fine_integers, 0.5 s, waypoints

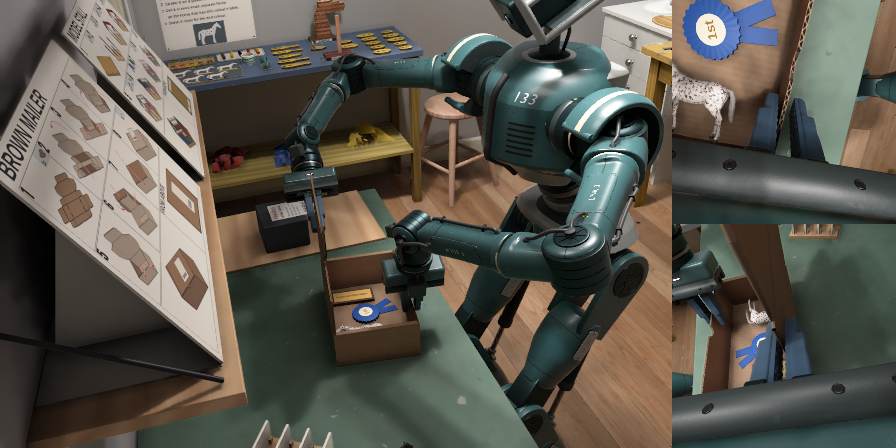R 514 -64 188, 19 83 -53, 97 -23 -1, 5. L 394 105 59, -6 -25 -97, -97 24 0, 13. Base. Camera 850 1035 884, -28 -81 -52, -93 37 -9
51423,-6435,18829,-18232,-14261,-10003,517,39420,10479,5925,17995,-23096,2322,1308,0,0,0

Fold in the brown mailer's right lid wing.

51468,-6506,18857,-18293,-14202,-10047,0,41462,12894,11925,17461,-23883,3210,1834,-46,26,1
